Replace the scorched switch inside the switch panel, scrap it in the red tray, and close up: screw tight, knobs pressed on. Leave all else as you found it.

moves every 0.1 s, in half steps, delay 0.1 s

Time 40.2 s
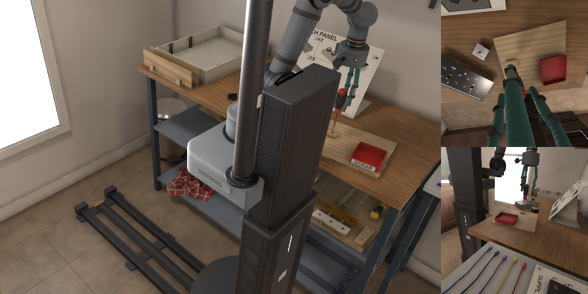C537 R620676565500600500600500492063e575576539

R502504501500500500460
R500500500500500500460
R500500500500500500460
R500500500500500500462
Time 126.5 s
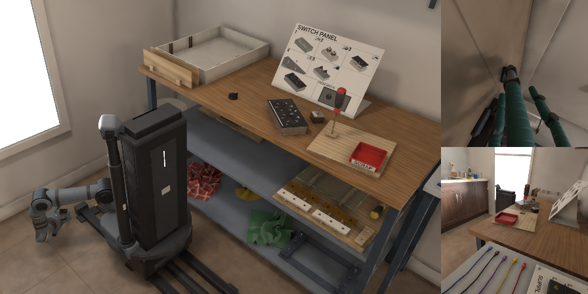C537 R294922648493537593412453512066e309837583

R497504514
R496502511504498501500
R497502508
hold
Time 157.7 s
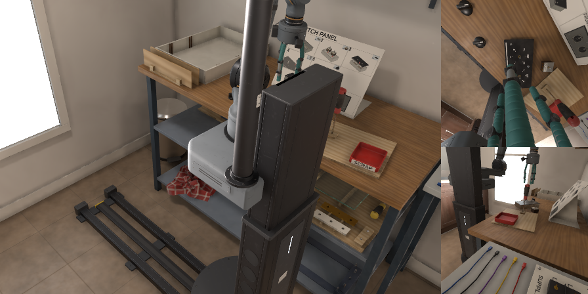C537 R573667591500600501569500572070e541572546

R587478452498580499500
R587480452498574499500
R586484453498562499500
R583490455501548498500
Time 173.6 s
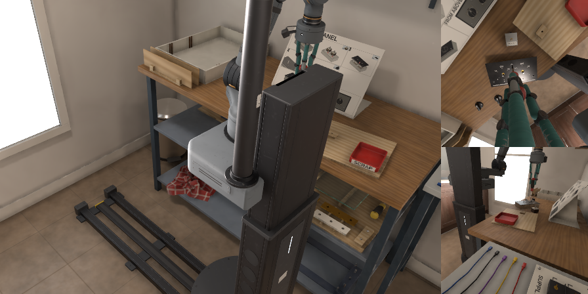C537 R587667593501600501583500445031e547576553

R500508500497394501500
R500508500498394499500
R500508500498396499500
R500508500498396499500
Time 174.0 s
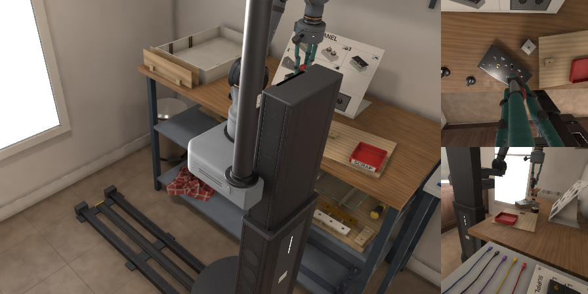C537 R587667593500600500598500521031e549575552

R500508500498394499500
R500508500498394499500
R500508500500402500500
R502508501500438500500
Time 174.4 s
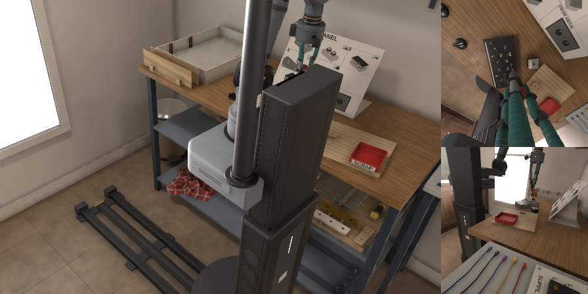C537 R587667593501600500561500579031e550574551

hold
hold
hold
R500492500
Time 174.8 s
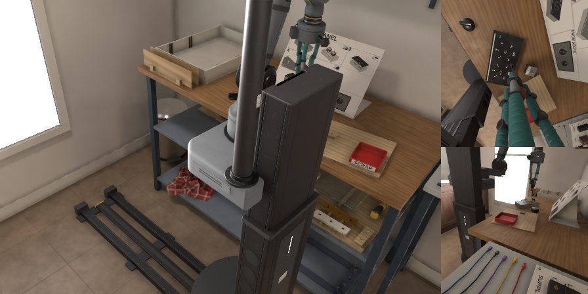C537 R587667592500600500538500593031e551574550

R500478500500506500500
R500478500500544500500
R500490500499584502500
R500500500499600502500
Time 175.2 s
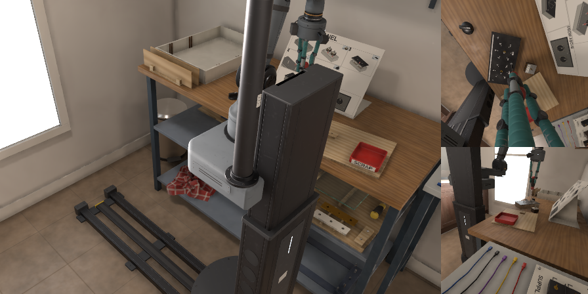C537 R587663592500600500559500581031e550574550

R502502501500602500500
R500500500500602500500
R498498499500604500500
R500500500500604500500
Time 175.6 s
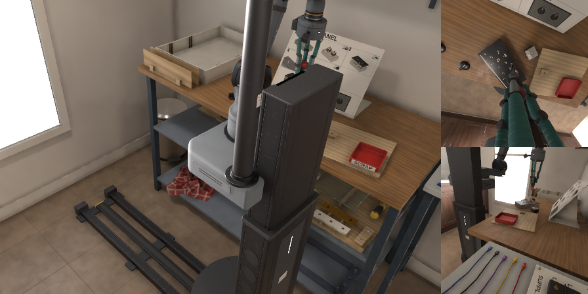C537 R587663593500600500597500525031e549575551

R500500500501604498500
R500500500501602498500
R501500498500602500500
R501500498500604500500
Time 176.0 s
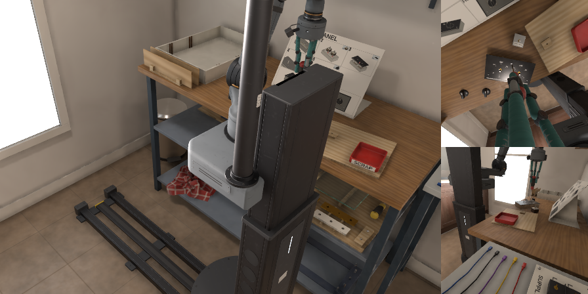C537 R587663593500600500586500448031e547576552

R502500501500604500500
R500500500502604501500
R500500500502604501500
R500498500500604500500
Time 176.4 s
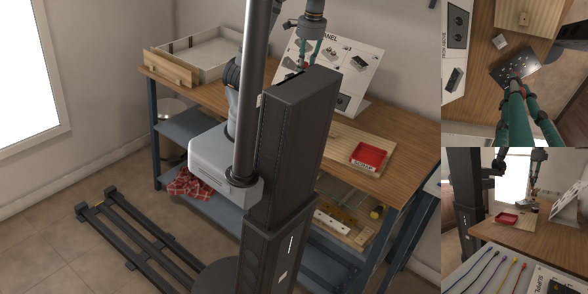C537 R587663593500600500523500403031e546577553

R500498500500604500500
R500500500500604500500
R498500499500604500500
R500500500500602500500
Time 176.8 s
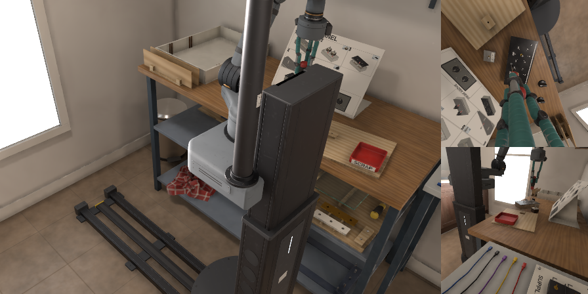C537 R587663592500600500438500422031e545578554

R500500500500604500500
R500500500500604500500
R500500500500604500500
R500500500500602500500
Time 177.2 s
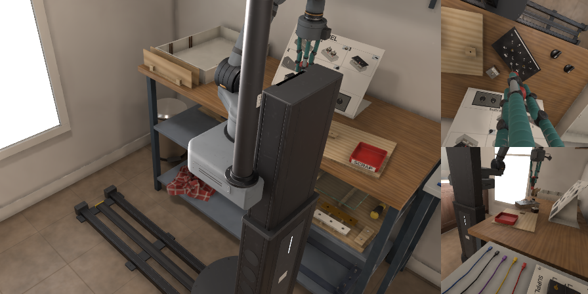C537 R587663593500600500402500481031e545579554

R500500500500596500500
R500500500500560500500
R500498500500520500500
hold
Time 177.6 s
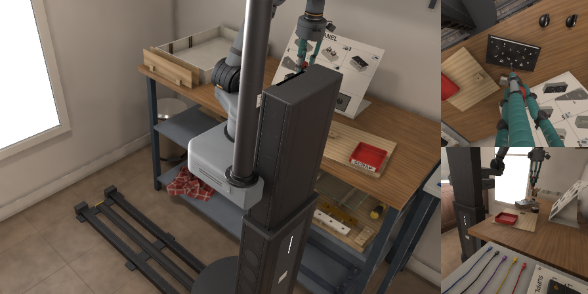C537 R587663593500600500410500544031e544580555

hold
R500508500500500500500
R500514500
R500518500
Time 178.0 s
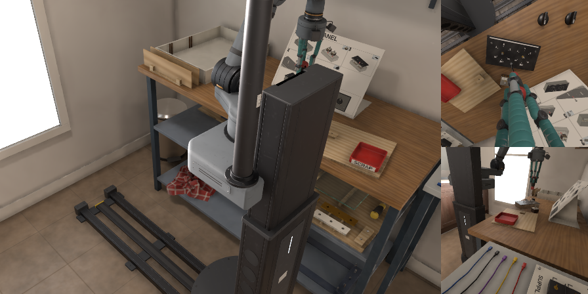C537 R587664593500600500411500545031e544580555

R500520500500494500500
R500514500500456500500
R500510500500416500500
R500510500498400499500
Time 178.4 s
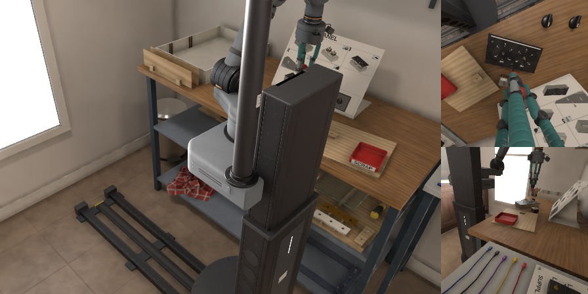C537 R587666592500600500405500532031e544580555

R499510502498396499500
R500510500498394499500
R500510500499394502500
R500510500499394502500
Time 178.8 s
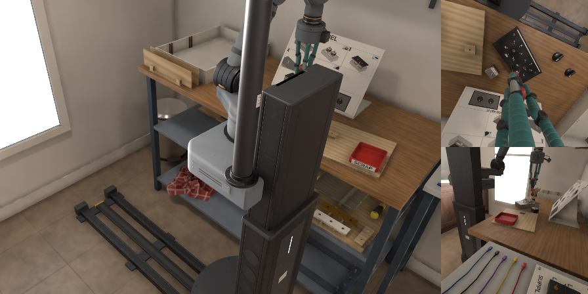C537 R587666593501600500415501447031e545579555

R500510500498394499500
R497510501498394499500
R500510500498394499500
R500510500497396501500
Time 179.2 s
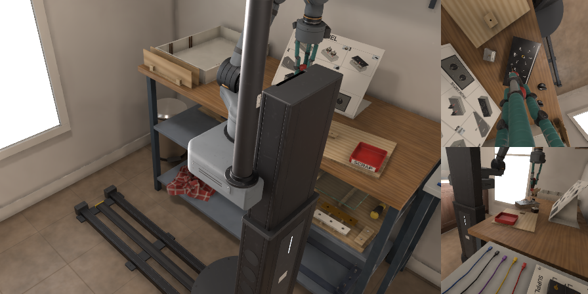C537 R587666593501600500469501405031e545578554

R500510500497396501500
R500510500497394501500
R500510500498394499500
R500510500498396499500
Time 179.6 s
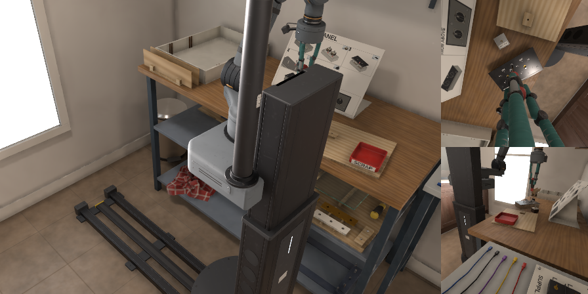C537 R587666593500600500555500417031e547577553

R500510500497394501500
R502510501497394501500
R500510500498396499500
R500510500498394499500
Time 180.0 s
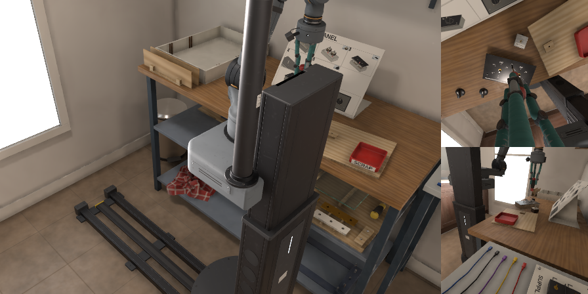C537 R587666593500600500596500472031e548576553

R500510500498394499500
R500510500498394499500e504500501
R500510500500396500500e504500501
R500510500500396500500
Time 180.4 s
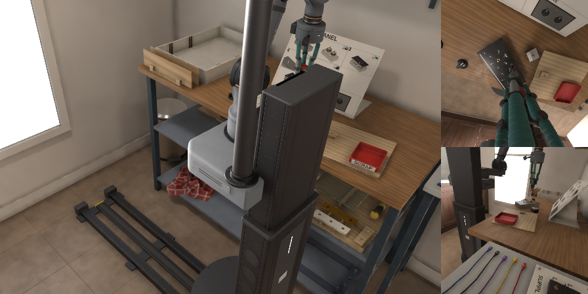C537 R587666593500600500587500549031e549575552

R500510500498402499500
R501510503498438499500
R500510500500478500500
R500510500
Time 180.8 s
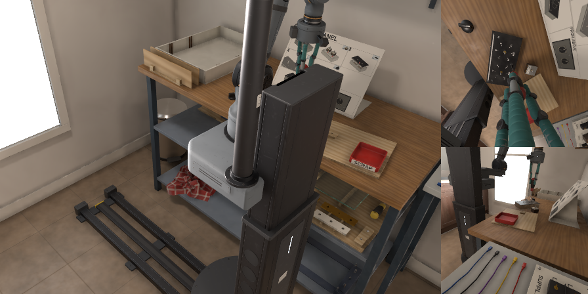C537 R587666593500600500539500592031e550575552

hold
R501508503
R501494503
R500478500500506500500
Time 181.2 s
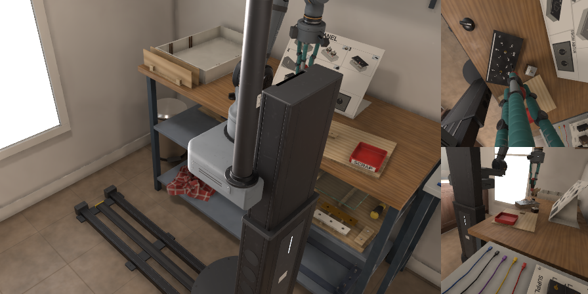C537 R587666593500600500538500593031e550575551

R500478500500544500500
R500490500500584500500
R500500500500600500500
R500502500500602500500
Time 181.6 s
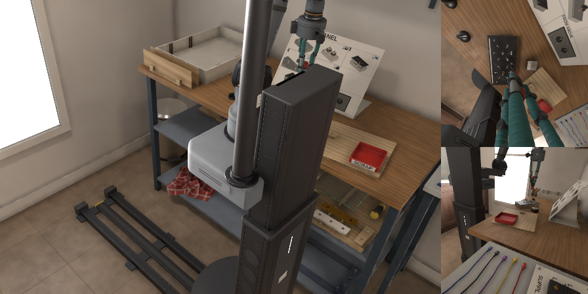C537 R587663592500600500566500575031e549575551

R500500500500604500500
R501498498502604501500
R500500500502602501500
R500500500500602500500
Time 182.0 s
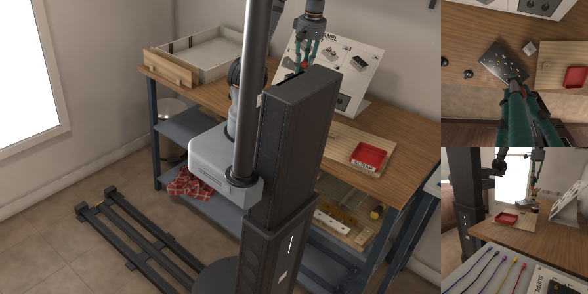C537 R587663593500600500600500505031e548575552

R500500500500604500500
R500500500500604500500
R500500500500604500500
R500500500500604500500
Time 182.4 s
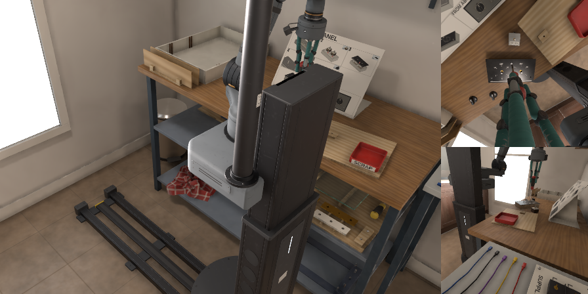C537 R587663592500600500566500425031e546577553

R500500500500604500500
R500500500501602498500
R500500500501604498500
R500500500502604501500
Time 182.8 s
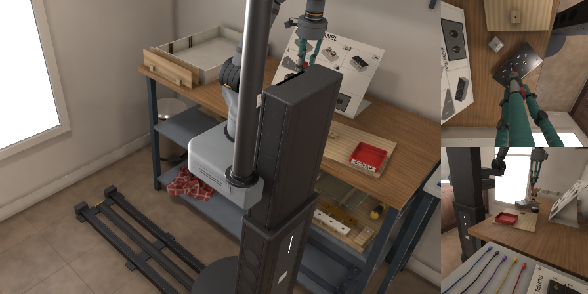C537 R587663593500600500503500400031e545577554

R500498500502604501500
R500500500500604500500
R498500499500602500500
R500500500500604500500
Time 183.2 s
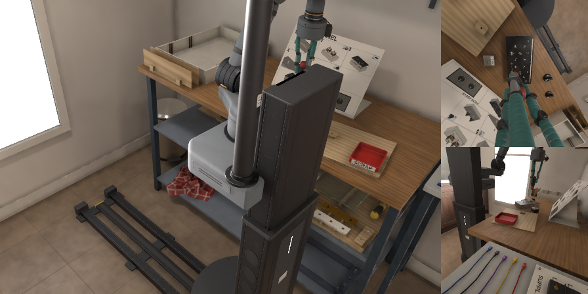C537 R587663593500600500430500428031e545578554

R500500500500604500500
R500500500500604500500
R500500500500604500500
R500498500500596500500
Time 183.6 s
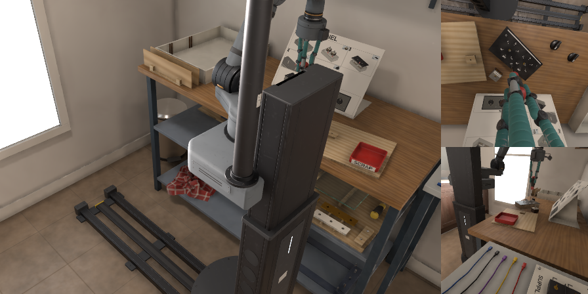C537 R587663593500600500401500510031e544580555

R500500500500558500500
R501500498500520500500
R500500500
hold
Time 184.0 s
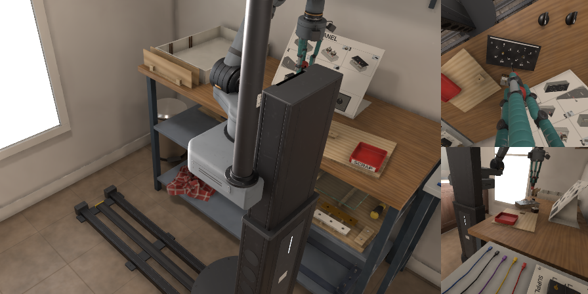C537 R587663592500600500411500545031e544580555

R500500500500500500500
hold
R500502500
R499508502
R499514502
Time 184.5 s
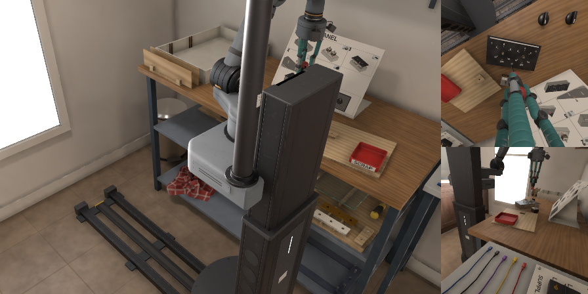C537 R587664593500600500411500545031e544580555

R500520500
R501516498500476500500
R500510500500434500500
R500508500500406500500
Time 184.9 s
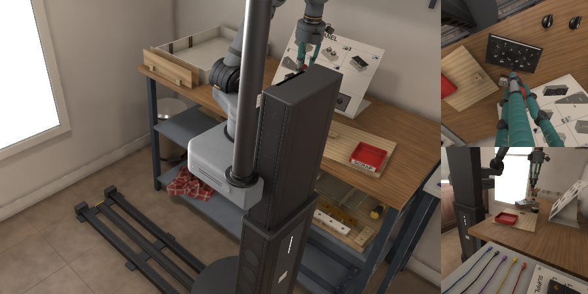C537 R587666593500600500405500532031e544581555

R499508502498396499500
R499508502498396499500
R500508500500396500500
R500508500499394502500
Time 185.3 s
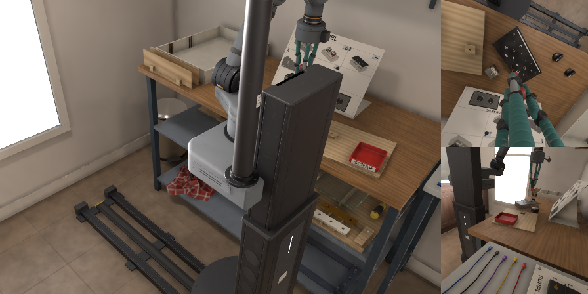C537 R587666593501600500410501456031e544580555

R500508500497394501500
R499508502498394499500
R500508500500394500500
R500508500499396502500
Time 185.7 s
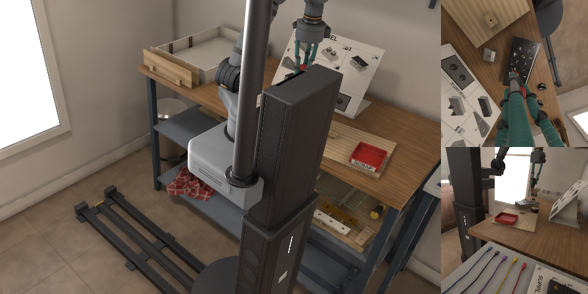C537 R587666593501600500469500405031e545578555

R500508500497396501500
R500508500498394499500
R500508500500394500500
R500508500498394499500
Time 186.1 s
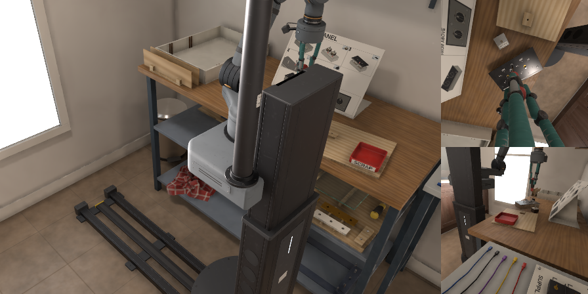C537 R587666593500600500547500412031e546577554

R500508500498396499500
R500508500498396499500
R500508500498394499500
R502508501498394499500
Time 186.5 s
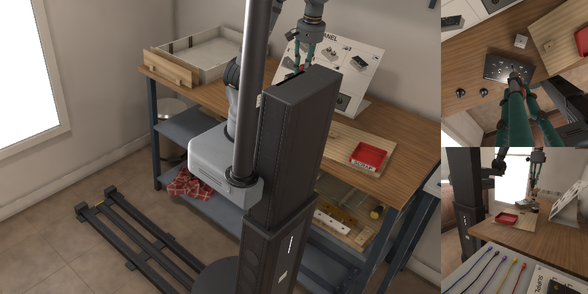C537 R587666593500600500596500471031e547576553

R502508501498394499500
R502508501498396499500
R500508500500394500500
R500508500500394500500
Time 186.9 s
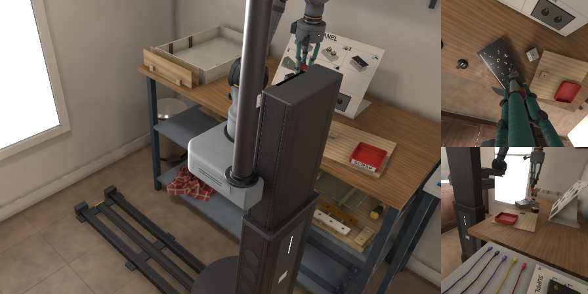C537 R587666593500600500582500558031e549575552

R499508502500396500500
R501508503498418499500e501502503
R499508502500460500500
hold
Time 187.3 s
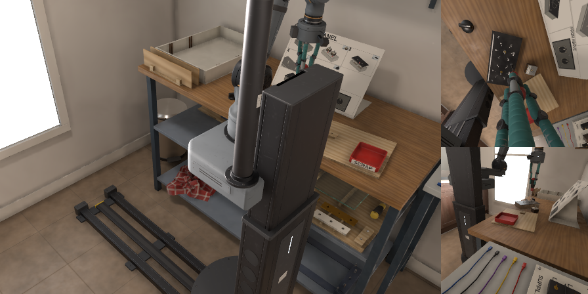C537 R587666593500600499539501592031e550575552

hold
hold
R501492503
R501478503500508500500
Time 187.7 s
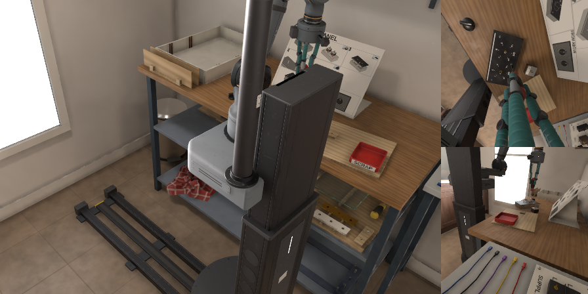C537 R587666593500600500538500593031e549575552

R500478500500544500500
R499492497500584500500
R500500500500600500500
R500500500500602500500
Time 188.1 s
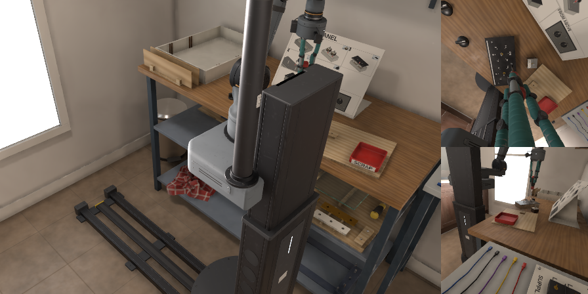C537 R587663593500600500573500568031e548575552

R500500500500602500500
R501500498500604500500
R500500500502604501500
R500500500502604501500
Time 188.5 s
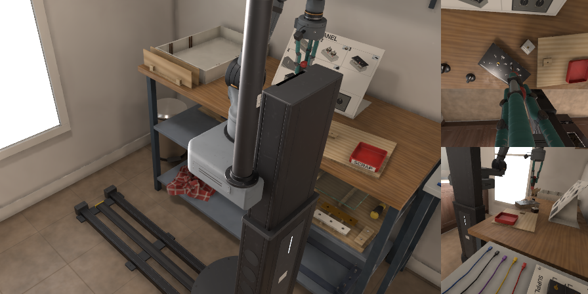C537 R587663593500600499600500495031e547576553

R500500500500602500500
R500498500500602500500
R500500500500604500500
R500500500500604500500
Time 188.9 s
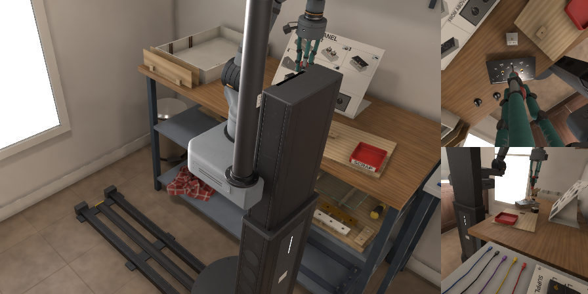C537 R587663593500600500567500426031e546577553

R500500500500604500500
R500500500500604500500
R500498500501604498500
R500500500501604498500
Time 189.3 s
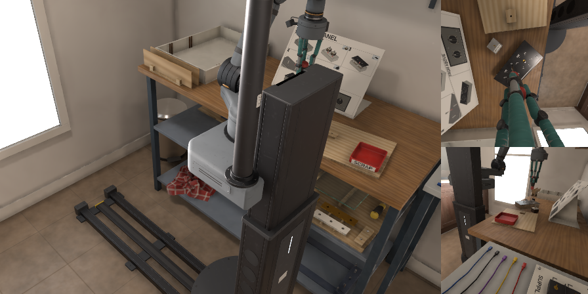C537 R587663593500600500493500400031e545578554

R500500500500604500500
R500500500500604500500
R500500500500604500500
R498500499500604500500
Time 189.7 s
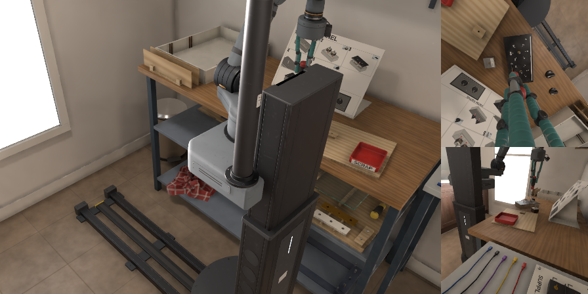C537 R587663593500600500423500436031e545579555

R500500500500602500500
R502498501500604500500
R500500500500604500500
R498500499500596500500
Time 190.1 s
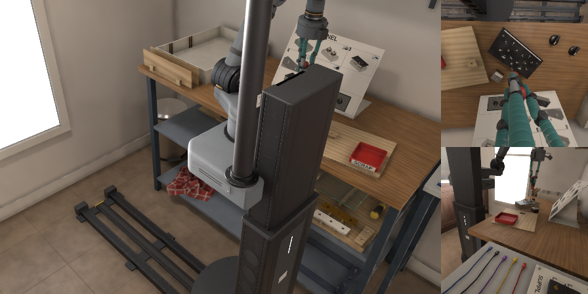C537 R588663593500600500401500510031e544580555

R498500499500560500500
hold
hold
R503500499500500500500
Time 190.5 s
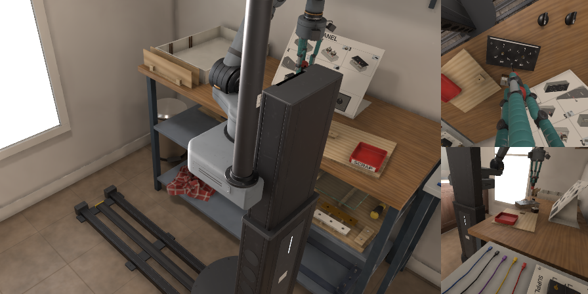C537 R587663593500600499411500545031e544581555

hold
R502504501
R502512501
R500518500
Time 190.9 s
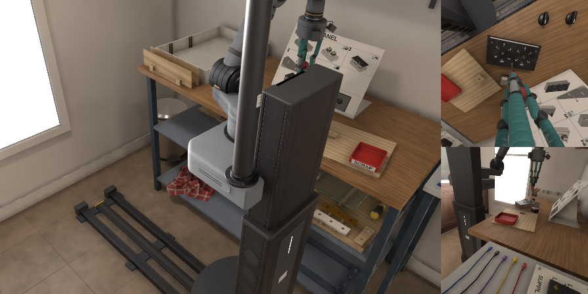C537 R588664593500600499411500545031e544581555

R500520500500494500500
R500512500501456498500
R500508500501416498500
R501508503500398500500
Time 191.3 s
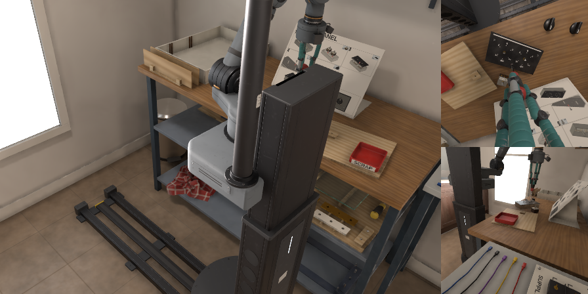C537 R587666593500600500403500524031e544581555

R501508503498396499500
R499508502500394500500
R500508500500394500500
R500508500500394500500
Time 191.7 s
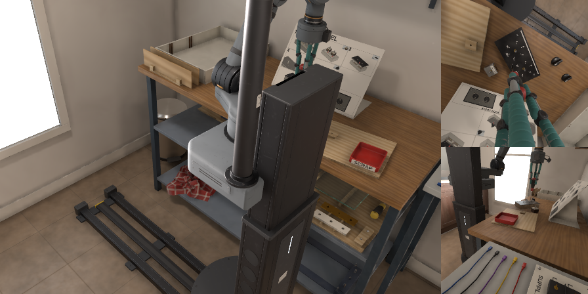C537 R588666593500600500421500439031e545580555

R500508500500396500500
R500508500500396500500
R499508502498394499500
R499508502498394499500
